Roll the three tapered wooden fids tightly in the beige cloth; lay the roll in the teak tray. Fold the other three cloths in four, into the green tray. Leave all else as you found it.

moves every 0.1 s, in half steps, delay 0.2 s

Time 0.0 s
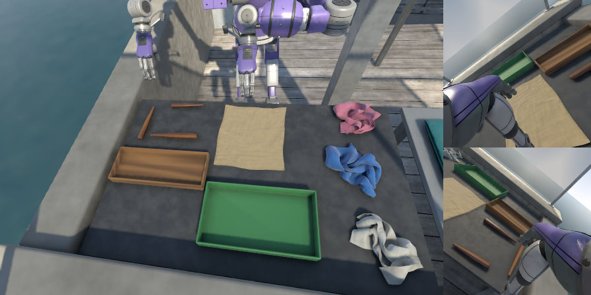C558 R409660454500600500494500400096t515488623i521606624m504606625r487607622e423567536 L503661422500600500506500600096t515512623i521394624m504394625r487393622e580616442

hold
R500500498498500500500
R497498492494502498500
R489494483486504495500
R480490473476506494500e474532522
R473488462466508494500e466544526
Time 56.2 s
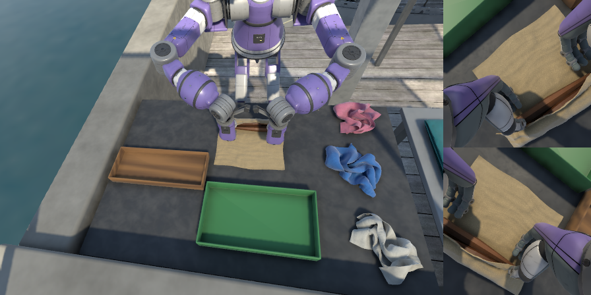C558 R489701397512568572489573432022t515528624i521565625m504565625r487566622e432633431 L529701391511569572511427568022t515472624i521435625m504434625r487434622e589640415

R498496478494500502500t500497500i500503500m500503500r500502500 L498498476494500502500
R497492480492500501500r500502500 L497492480490500501500t500503500i500497500m500497500r500497500
R497486484488500501500t500497500i500504500m500504500r500504500 L497484484488500501500t500503500i500497500m500497500r500497500
R499480488486500501500r500503500 L497480490486500503500t500503500i500497500m500497500r500497500
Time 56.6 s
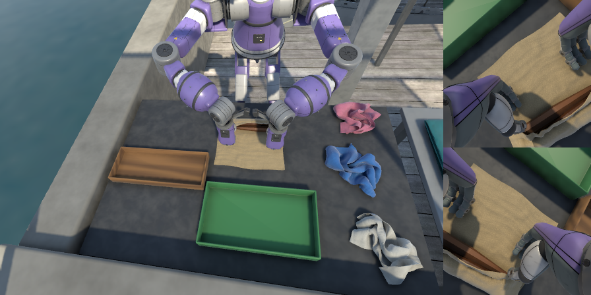C558 R489700392511571569489570430028t515525624i521568625m504568625r487569622e434633429 L528701386511571569511430570029t515475624i521432625m504431625r487431622e586640415

R499476492484500503500t500496500i500504500m500504500r500504500 L499476492484500503500t500504500i500496500m500496500r500496500
R500474496484500503500i500502500m500502500r500502500 L500474494484500503500
R500478498488500501500t500497500i500503500m500503500r500503500 L500478496488500501500t500503500m500497500r500497500
R498488500492500501500e494484504 L500486500492500501500i500499500
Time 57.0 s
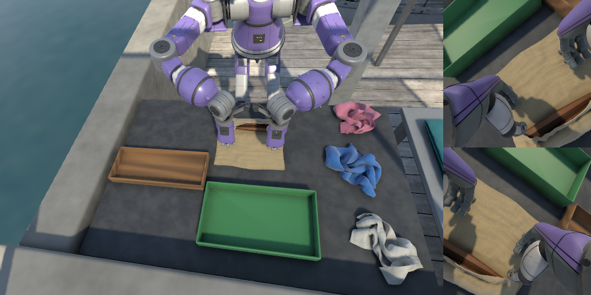C558 R488696389510579561487562422035t515522624i521572625m504572625r487573622e433630430 L528696383510579561512438578036t515478624i521427625m504428625r487427622e588638415

R498494498 L500494500
hold
hold
hold
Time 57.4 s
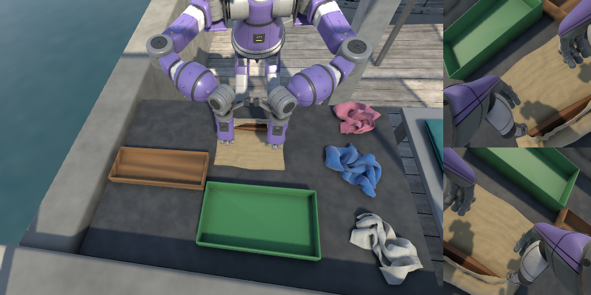C558 R488694389509582557487557419039t514520624i521574625m504575625r487575622e431627431 L528694382509582557513443581040t515481624i521426625m504425625r487425622e591636415

R507496509496500500500t501498500i500501500m500501500r500501500 L497496508496500500500t500502500i500498500m500499500r500499500
R513490515490500501500t501497500i500502500m500502500r500502500 L493490516490500501500t500503500i500496500m500497500r500497500
R519484521484500503500t500495500i500504500m500504500r500504500 L490486527484500503500t500504500i500496500m500496500r500496500
R522484530480500503500t500497500i500502500m500502500r500502500 L487484535480500503500e528486506
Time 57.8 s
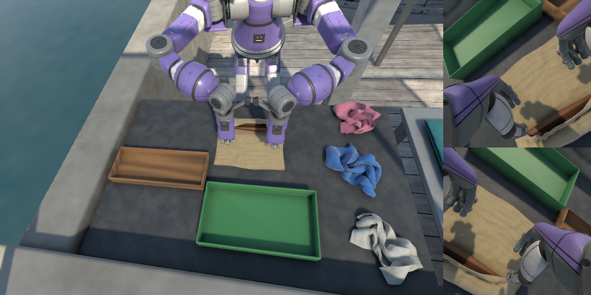C558 R489694389509582556487557419040t515520624i521575625m504575625r487575622e431627431 L527694383509582556513443581041t515481624i521426625m504425625r487425622e591636415

R527486538475500506500t500495500i500504500m500504500r500505500 L485486545474500500500t501504500i500496500m500496500r500496500
R529488544473500510500t500498500i500502500m500502500r500502500 L484488551472500498500i500498500m500498500r500498500
R531490548473502516500t500496500i500504500m500504500r500504500 L484490555470500494500t500504500i500496500m500497500r500496500
R530494552473502518500t500498500i500502500m500502500r500502500e525486482 L486494559469498490500i500498500r500498500
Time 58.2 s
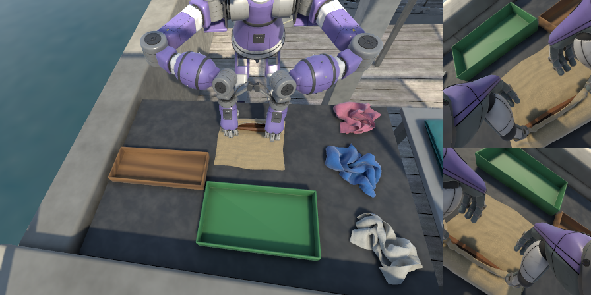C558 R493690395511591540488541410049t515515624i521579625m504579625r487580622e425625435 L526690390502591541516459590050t515485624i521420625m504420625r487420622e599634417

R528498554474504522500t500497500i500503500m500503500r500503500e532484472 L488498561469498486500i500498500m500498500r500498500
R522502556476506526500t500499500i500501500m500501500r500501500 L492502562469496482500
R520510558476508528500 L496508562469492480500
R516518557478510531500t500501500i500499500m500499500r500499500 L500514560471490478500t500499500i500501500m500501500r500501500e450504474
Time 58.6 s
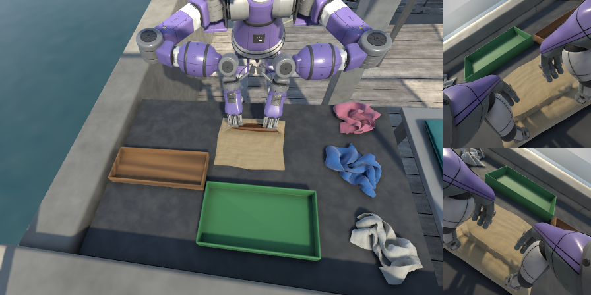C558 R497689405514597521490522403054t515512624i521581625m504582625r487582622e421625439 L525689400494597524520478595055t515488624i521418625m504418625r487417622e608635422

R514532553478512531500 L500526554471488478500e440512470
R512536535482512529500 L497530542473488480500
R507528515492514528500 L492524526483488479500
R504514502
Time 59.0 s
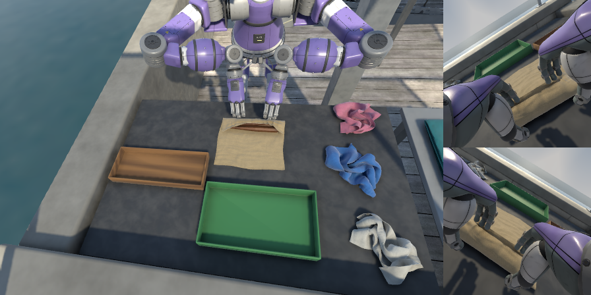C558 R500692418512599499490500400054t515512624i521581625m504582625r487582622e423629438 L526692413490599501521502598054t515488624i521419625m504418625r487418622e611638424

hold
R508506507508514525500
R508508507t500499500i500501500m500501500r500501500 Lt500501500i500499500m500499500r500499500
R510510507508516525500 L480506503497488482500
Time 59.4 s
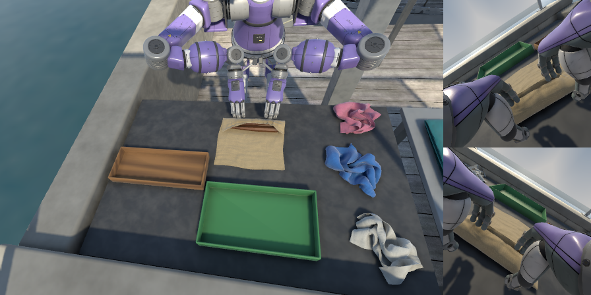C558 R500694417510599493490494401054t515512624i521581625m504582625r487582622e424631436 L528694414491600496520505598054t515488624i521419625m504419625r487418622e611640424

R500500500500500500500 L500500500500500500500
Re500500500 Le500498500
Re520504479 Le479508484
Re526514472 Le472518476
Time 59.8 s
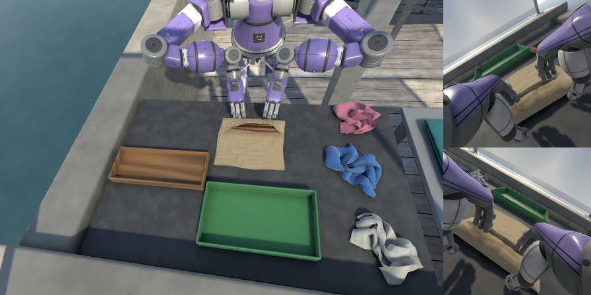C558 R500693417515598492494492400055t515512624i521582625m504582625r487583622e422630439 L528693414486599497523506597056t515488624i521418625m504418625r487417622e613639426

Re513510483 Le485510485
Re505510490 Le493508487
Re500510494 Le497508492
R500500500500500500500t500501500i500499500m500499500r500499500 L500500500500500500500
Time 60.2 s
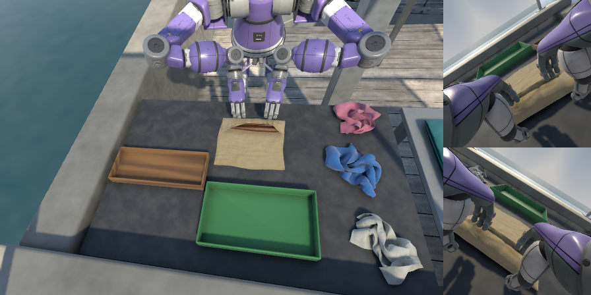C558 R500694417510599493491494401056t515512624i521582625m504582625r487583622e424630437 L527694414491600496521505598056t515488624i521418625m504418625r487417622e611639425

L500500498502500500500t500502500i500499500m500499500r500499500
L500498498504498500500t500500501i500499500m500500501r501500500
R498500498506502498500 L500498496508498501500t500501500m500499500r500499500
R496496498514504495500 L500498496512498503500t500499500i500501500m500501500r501500500
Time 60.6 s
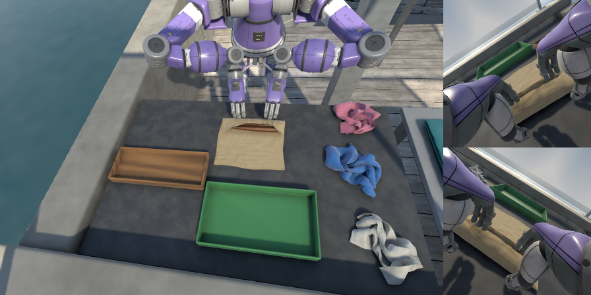C558 R500694417510599493491494401054t515512624i521581625m504582625r487582622e425630437 L527694414491600497520505598057t515489624i521418625m504417625r487417622e611639425

R496494498519504493500 L500496496512498503500
R496494498517504493500 L498496496512498503500r500501500
R496496498515504493500t500501500i500499500m500499500r500499500 L498496496514496503500
R496498498513502493500 L500498496514496503500t500499500
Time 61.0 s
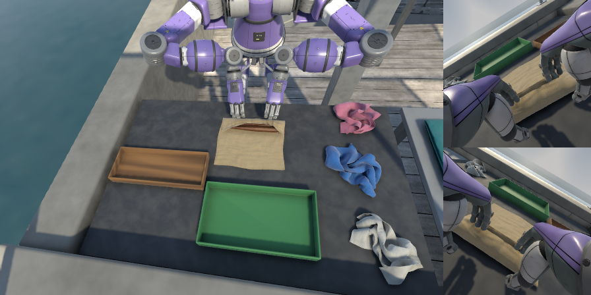C558 R500694417513599501489503401054t515512624i521581625m504582625r487582622e423628438 L527693414490599504519498598056t515489624i521418625m504418625r488417622e612637426

R496498498513502493500t500504500i500498500 L500498496512498505500i500501500m500501500r500501500
R496496498515504493500t500501500i500499500 L500498496512498505500
R498496498515504493500m500499500r500499500 L498496496512498505500t500497500i500502500r500501500
R498498498513504493500 L498496496512498505500t500492500i500504500m500502500r500502500
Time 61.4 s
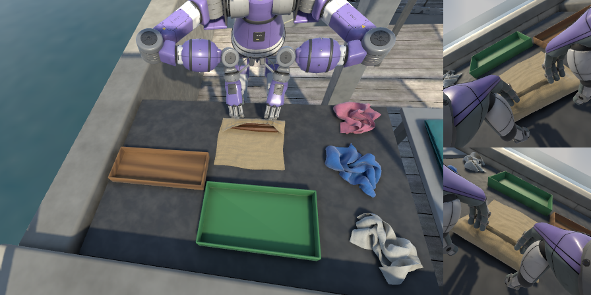C558 R499693417519597512487515402051t515514624i521580625m504581625r487581622e420626441 L527692413486598514517488598055t515488624i521418625m504418625r488418622e613636426

R496498498513504491500i500499500m500499500r500499500 L500498496512496507500t500497500i500502500m500501500
R494498500511504491500m500499500e487488513 L500498496510496507500t500501500m500501500
R496504500 L500504498504496506500t500503500i500499500
R498514502496502498500 L500510502498498504500
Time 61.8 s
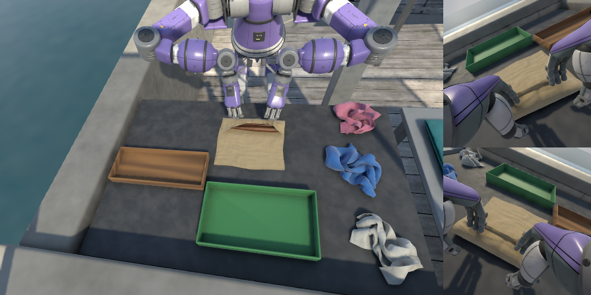C558 R499692417526594521485526404051t515514624i521579625m504580625r487580622e417625443 L527692413482596522515480597048t515483624i521421625m504420625r488420622e615636427

R502518504490500501500t500501500 L500516504492500503500
R502518504486500503500 L500516504488500503500t500501500i500499500e504510506
R502514502486500503500 L502512502486500501500
R500508502486500501500t500499500i500501500m500501500 L500508500484500501500
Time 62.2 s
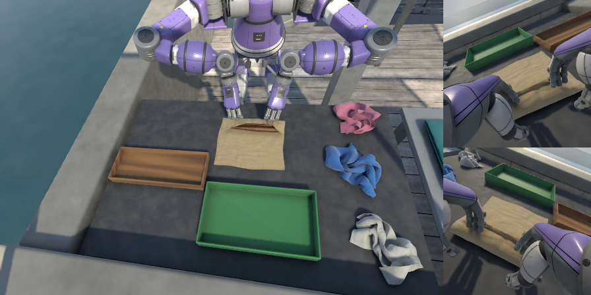C558 R499695417527594519484524404050t515514624i521579625m504579625r487580622e416626444 L526694413479596521515482597050t515486624i521421625m504420625r488420622e616638428

R498506500486500501500t500499500 L500506498484500503500r500499500
R498504498488500501500 L500504498484500503500
R500504496488500501500 L500504496484500503500t500501500i500499500m500499500
R500504494486500503500r500501500 L498504494486500503500
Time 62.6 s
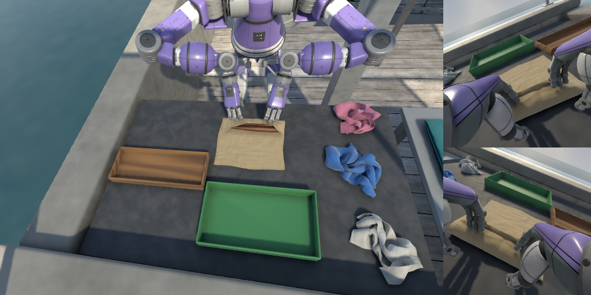C558 R498697417525596508484512402051t515514624i521580625m504580625r487580622e417629444 L526696412477597508515495599051t515486624i521420625m504420625r488419622e617640429

R498504494486500503500t500499500i500501500m500501500 L498506494486500501500r500499500
R498504494486500501500 L498506494486500501500
R498506494486500501500t500498500i500502500m500501500r500501500 L498506494488500501500t500501500i500499500m500499500r500499500
R500508494484500503500t500499500i500501500 L498506494490500501500
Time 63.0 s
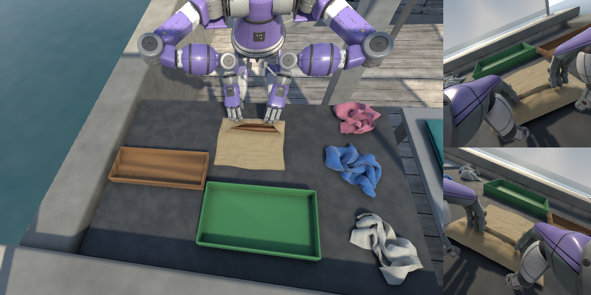C558 R498698415524597498484502401052t515514624i521580625m504580625r487581622e417632444 L526697411476597497515506599053t515487624i521419625m504419625r488419622e617643431

R500508494484500503500t500498500i500502500m500502500r500502500 L499506492492500501500t500502500i500498500m500498500r500499500
R501510492484500503500 L499508492494500502500t500501500i500500501m499500500
R499512490486500501500e506514498 L499510492492500501500t500502500i500499500m500499500r500499500
R499516490488500501500e506512496 L499514490492500501500r500499500e500506502
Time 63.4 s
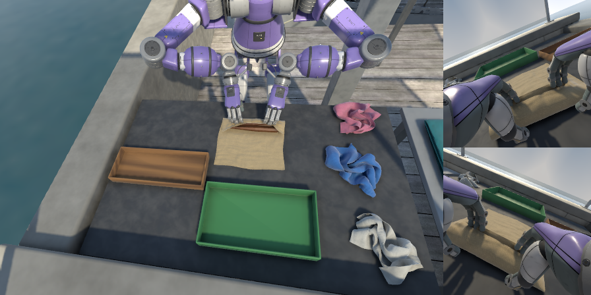C558 R498699414522597487484490402055t515512624i521582625m504582625r487582622e418636444 L526698409475596491515514598055t515488624i521418625m504418625r488418622e617646432

R497516490490500501500 L499516490492500501500e498508502
R497516490492500501500i500499500m500499500r500499500 L499518488490500501500e498512504
R499516490 L499520490492500501500i500499500m500499500r500499500
R499514490496500500500 L499520488
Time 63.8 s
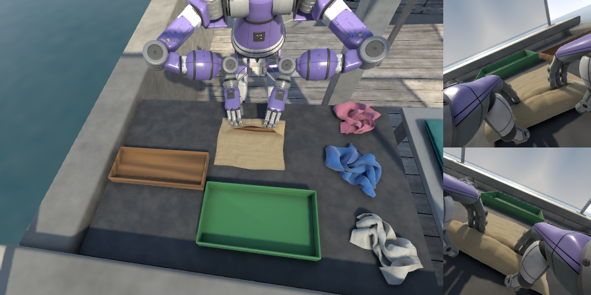C558 R498702411521595478484481403056t515511624i521582625m504583625r487583622e419639444 L525701407474595485515520597057t514490624i521417625m504417625r488417622e617647432

R499512492496500500500t500501500 L499514490
R498508496 L498510494
R500504498 L498506496
hold
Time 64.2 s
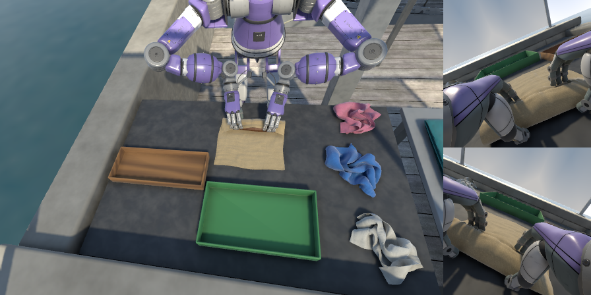C558 R497705409521595476485479404055t515511624i521582625m504582625r487582622e420641444 L525704404473595482515522596058t514490624i521417625m504417625r487416622e616650433

hold
Rr500499500 Lt501499500i500501500m500501500r500501500
R500500498t500503500i500498500m500499500r500494500 Lt501497500i500502500r500505500
Rt501506500i500496500m500498500 L500500498t501493500i500504500m500502500r500506500
R500500496t500504500i500496500m500495500r500497500 Lt500499500i500501500m499500500r500503500
Rt500504500m500498500r500497500 L500500496t500496500i500503500m500502500r500504500
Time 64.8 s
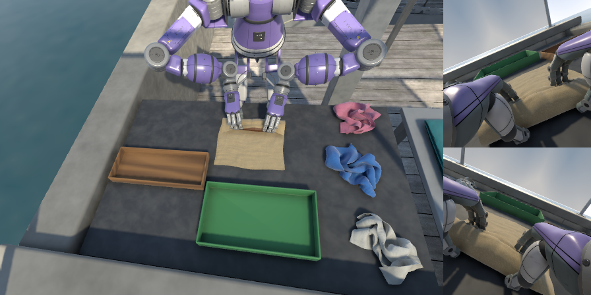C558 R497706409521595476485479404054t515512624i521581625m504582625r487581622e420641444 L525705404473595482515522596057t515489624i521417625m504417625r487417622e616650433

R498500498t500507499i500496500m500497500r500496500 Lt500494500i500504500m500503500r500504500
R498500498i500496500 L500500498
Rt500506499i500496499m500497499r500496500 Lt500494500i500504500m500503500r500503500
Rt500504500i500496500m500496500r500496500 Lt500494499i500504499m500504499r500501500
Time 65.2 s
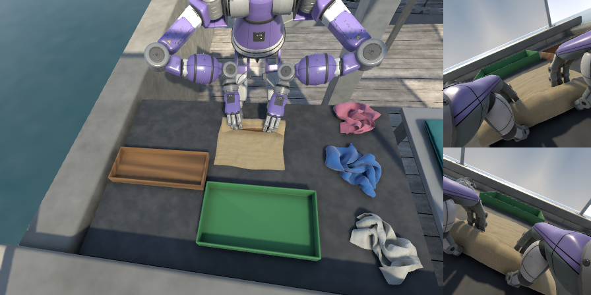C558 R497706408521595476485479404044t515518624i521577625m504578625r487575622e420641444 L525705403473595482515522596049t515484624i521421625m504419625r487423622e616650433

Rt500504500 Lt500494499i500504500
R500502500i500497500m500497500r500497500 Lt500494499m500503500
Rt500504500i500497500m500497500r500496500 L500502500t500494499
Ri500496500m500497500 Lt500494499i500503500m500503500
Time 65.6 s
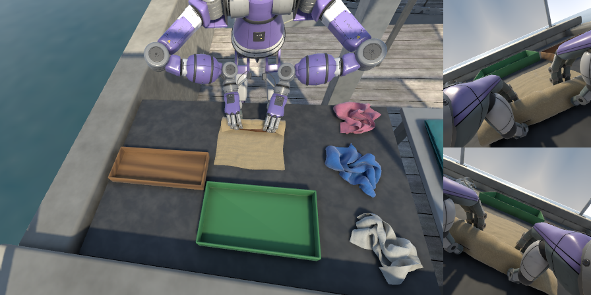C558 R497705408521595476485478404035t515524624i521573625m504575625r487572622e420641445 L525705403473595482515522596043t515481624i521425625m504422625r487422622e616650433

Rm500497500r500496499
Rt500504499i500496499m500497499r500496499 L500504500500500500500t500494499
R502504500500500500500t500504499m500496499r500496500
hold
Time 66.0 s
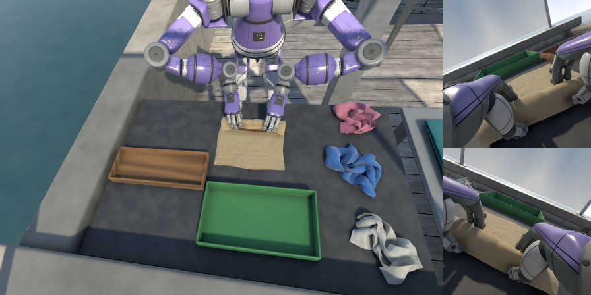C558 R497705408520595475485478404029t516527624i521569625m504572625r487569622e420641445 L525705403473595482515523596041t515480624i521426625m504423625r487422622e616650433

Rm500498500
Ri500499500 Lr500502499
Rr501497499
Rt500503500
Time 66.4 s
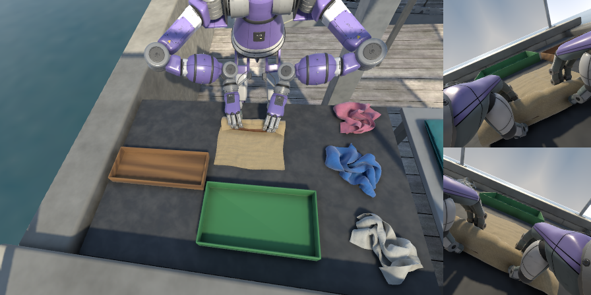C558 R497705408520595475485478404023t516529623i521567624m504569625r487567622e420641444 L525705403473594482515523596041t515480624i521426626m504423625r487422622e616650433

Ri500498500m500498500r500496499 Lr500501500
hold
R500504500
Rt500504499i499498500m500498500r500496500 Lr500501500
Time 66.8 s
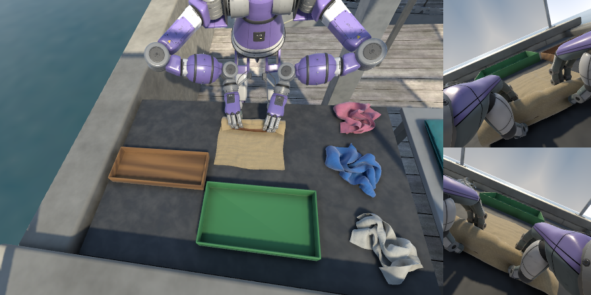C558 R497705408520595475485478404023t516530623i521566624m504569625r487567622e420641444 L525705403473594482515523596041t515480624i521426626m504423625r487421621e616650433

hold
Ri500497500
hold
Rm500498499
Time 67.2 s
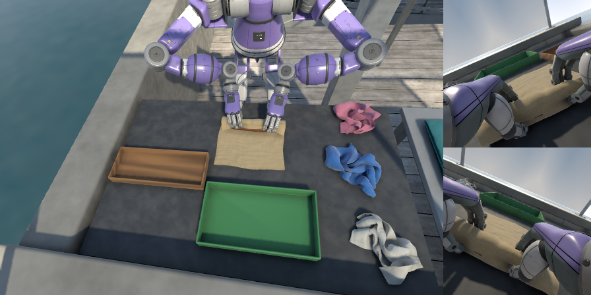C558 R497705408520595475485478404022t516530623i521566625m504568625r487565622e420641444 L525705403473594482515523596041t515480624i521426626m504423625r487421622e616650433

Rr501497499
R500506500502502500500
R498504498510502499500m500498500 L500504496510500499500
R498502494520500497500r500499500 L498502494520500497500
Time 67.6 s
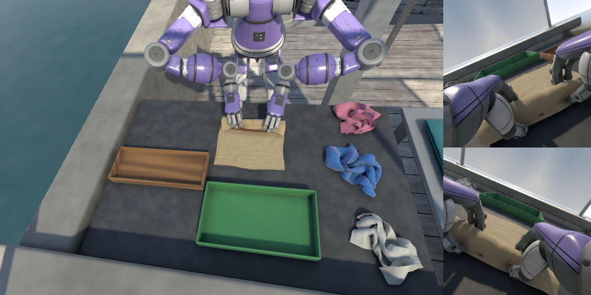C558 R497705408520595475485478404021t516531623i521566625m504567625r487564622e420641444 L525705403473594481515523596041t515480624i521426626m504423625r487421622e616650433

R499500492524500496500 L499500492524500496500
R498500494524500496500t500503500e496468494 L499500492526500496500r500501500
R498500494524500496500 L499500492526498496500
R498498494524500496500 L500500494524498496500t500496500m500503500e491472483
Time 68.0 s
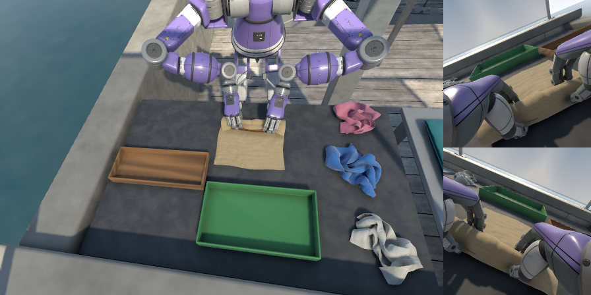C558 R497704407522597487484491402021t516530623i521566625m504567625r488563621e419638444 L525704402475597494516510598039t515479624i521426625m504423625r488421622e616647431

R498498494526500496500i500497499 L500500494524500496500m500503500
R499500492524500496500 L499502492526500496500i500502500m500503500
R499498490524500498500t500504499 L499500492524500498500t500498500m500503500r500501500
R499498492524500498500m500498500r500499500 L499498490524500498500t500497500i500502500
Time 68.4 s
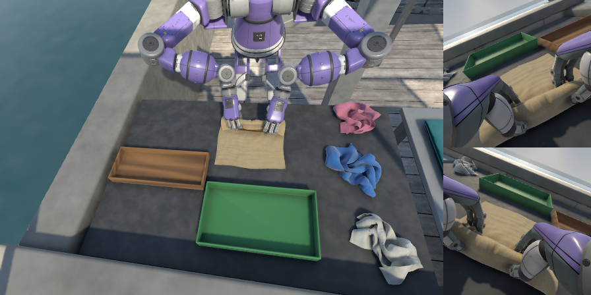C558 R497704406525597504484508402020t515530624i521565625m504566625r488563622e418631443 L525703401478597511515493599035t515476624i521428625m504425625r488422622e614641428

R501496492524500496500 L499498492524500496500m500503500
R499498492522500496500 L499498492522500496500t500497500i500502500m500503500
R499498490522500496500 L499498492522500498500m500503500r500501500
R499498490524500498500i499497500 L499498490522500498500t500496500i500502500m500503500
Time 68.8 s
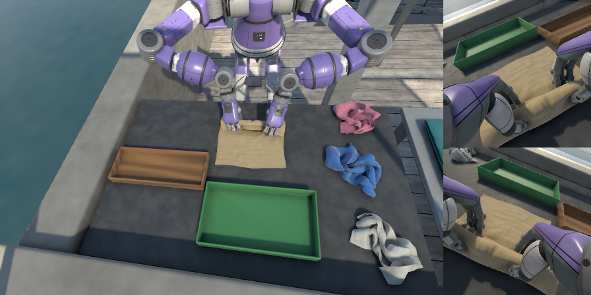C558 R497703405527594519484524404020t515530624i521565625m504566625r488562622e419627442 L525703400480594526515477596032t515475624i521430625m504427625r488422622e611638425

R499496490524500498500 L499498490524500496500t500496499i500503499
R499496492522500496500 L499498490524500496500t500496499m500504499r500501500e479488484
R499498492522500496500m500498499e511490489 L499498490522500496500t500496499e479490486
R499500492522500498500 L499498492522500498500e479496488
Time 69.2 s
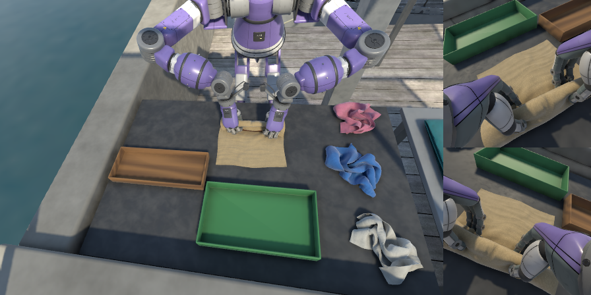C558 R496702404530588537485542411019t515531624i521565625m504565625r488562622e421625440 L524702399483588544514458590028t515473624i521432625m504429625r488423622e608636423

R499498490522500498500t500504499 L499498492522500498500i500501500r500501500
R499500492522500498500i500497499m500499500 L499500492522500498500
R498500496514500497500 L498500494514500497500t500501500
R500500498 Lt500501500
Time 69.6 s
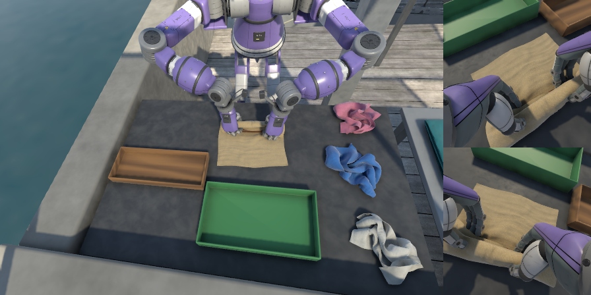C558 R496702403532580551487557419016t515532623i521564625m504564624r488562622e423624438 L524702398485580558513443581023t515470623i521433624m504431625r488424622e603635420

hold
hold
hold
R500500502496500502500 L502500500r500501500
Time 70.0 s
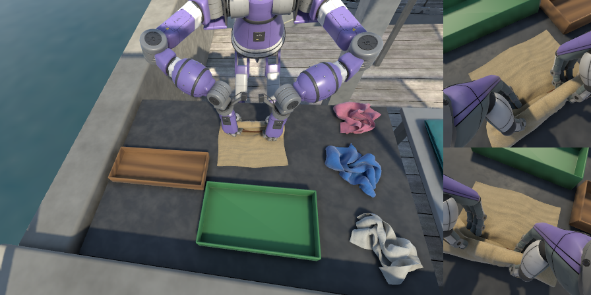C558 R496702402533577554487560421016t515532623i521563625m504563625r488562622e424625437 L524702397486578561512440579023t515471623i521434624m504432624r488424622e601635419

R500500504490500503500 L502498502498500500500t500501501i500499501m500500501
R499500508482500503500i500498500 L500498504496500502500t500504501i500497501m500498501r500503500
R499502508480500503500t500502500 L500498504494500502500t500507501i500495501m500497501
R501502508480500503500t500501500 L502498506492500501500t500507500i500495500m500496500
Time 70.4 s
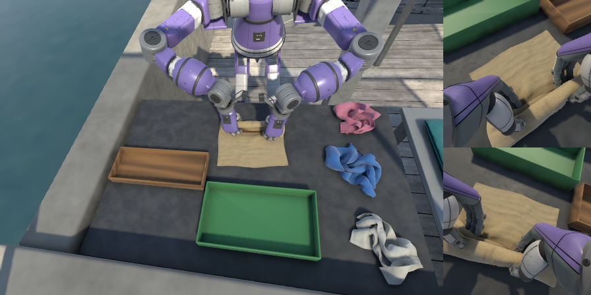C558 R496702402532580551487558419016t515533623i521563625m504563625r488562622e424624437 L524701397486578561512440579024t515471623i521433625m504432625r488425622e602635419

R501502508478500502500t500498501i500499500m500501501r500502500 L502498506488500501500t500503500i500498500m500499500r500501500
R501500508480500503500t500497501i500501500r500503500 L501500508486500501500t500504500i500496500m500497500r500498500
R501500508482500503500 L501500510484500503500i500498500
R502502506484500503500t500498500e496500504 L501500510482500503500t500505500i500495500m500495500r500495500
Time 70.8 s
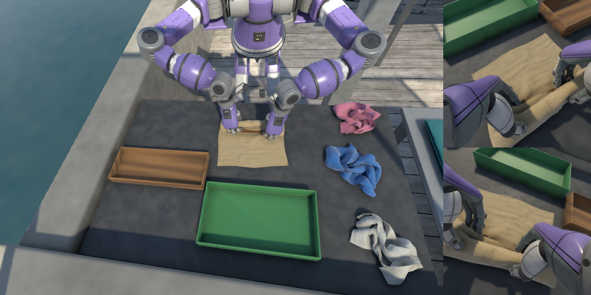C558 R496702404530588536485542410017t515531624i521563626m504564625r488563622e421624439 L524701398485582555513447584035t515478624i521428625m504428625r488428622e604635420

R502502506488500501500 L501500510480500503500t500502500i500498500m500498500r500498500
R502502506488500501500 L501502510480500503500t500505500i500496500m500496500r500496500
R500502506488500503500 L501504512480500503500t500502500i500498500m500498500r500498500
R500502504488500503500 L501502510480500505500t500505500i500496500m500496500r500496500
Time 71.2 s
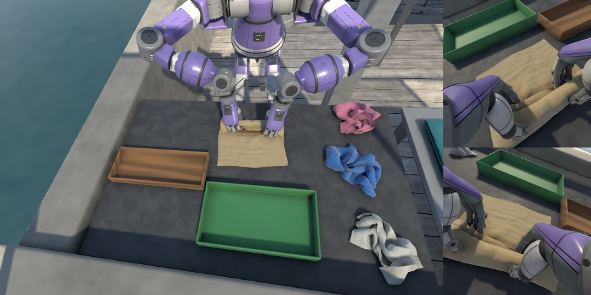C558 R497703405528592526485531406020t515529624i521565626m504564625r488565622e420625441 L524701400483589542514460590043t515482624i521424625m504424625r488424622e608635422

R502502504486500501500 L501502510478500504500t500502500i500498500m500498500r500498500e513502509
R502504506486500501500 L501504510478500502500t500504500i500496500m500496500r500496500
R502502506486500501500 L501504510480500503500t500502500i500498500m500498500r500498500
R500502506486500503500 L501506508480500505500t500504500i500496500m500496500r500496500
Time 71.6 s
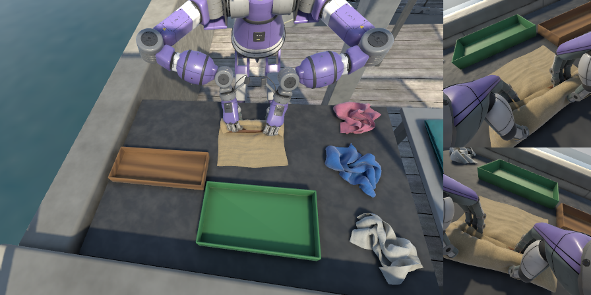C558 R497703405527595517484521404020t515529624i521565626m504564625r488565622e419627442 L525702402480594527515475596050t515486624i521421625m504420626r488420622e611636425

R502502506484500503500m500501500r500501500 L501508508478500504500t500502500i500498500m500498500r500498500
R502502506484500503500 L501508508478500502500t500503500i500497500m500497500r500497500
R502504506482500503500e502512500 L502506506480500503500
R502506506480500503500 L500506506482500503500
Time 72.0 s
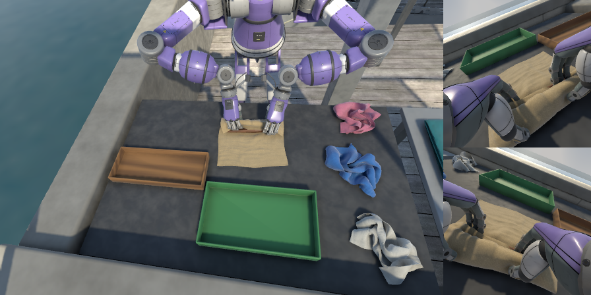C558 R497703406525597506484510402021t515529624i521565626m504564625r488565622e419629442 L525704403478597512515491598057t515489624i521417625m504417626r488417622e614639427

R501506508480500503500t500499500i500501500m500501500r500501500 L500506504484500503500
R501506508480500503500 L500506502486500503500
R502504506478500502500t500498500i500502500m500502500r500502500 L502506502488500501500t500499500i500501500m500501500r500501500
R502504506480500503500 L502506500490500501500
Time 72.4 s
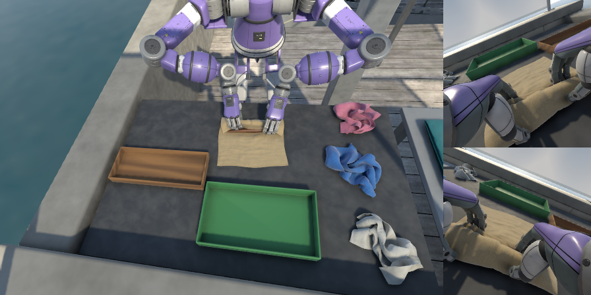C558 R497705407523597492484495401022t515529624i521565626m504565625r488566622e419633443 L525705403476597499515505599060t515490624i521416625m504416625r488415622e615643429

R500504506484500503500t500497500i500502500m500502500r500502500 L500504500492500501500t500498500i500502500m500502500r500502500
R500502504t501497500i500503500m500503500r500503500 Lt500495500r500506500
Rm500502500r500502500 L498502498498500500500t500498500i500502500m500502500r500502500
Rt500497500i500504500m500504500r500503500 Lt500497500r500505500
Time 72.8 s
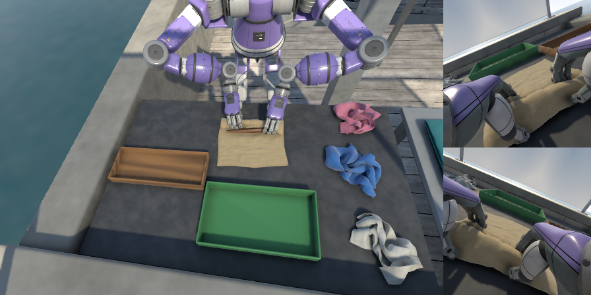C558 R497705408521595479484482403026t514526624i521567626m504567626r488568622e420639444 L525706403475596492515512598057t515489624i521417625m504417626r488417622e615646431

Lt500496500i500503500m500502500r500504500
Rt500498500r500502500 L500500498
Rt500498500i500501500r500502500 Li500503500m500502500r500503500
Lt500497500i500503500m500503500r500503500
